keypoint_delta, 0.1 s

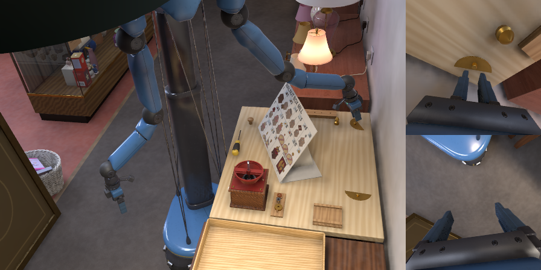R -547 1409 1329, 0 100 0, 53 0 -85, 94. L 644 1258 1665, 34 94 6, -17 0 98, 24. Base. Camera 2111, -6 61 79, 99 10 0

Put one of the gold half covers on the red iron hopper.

R500500500 L500505500 B500500500
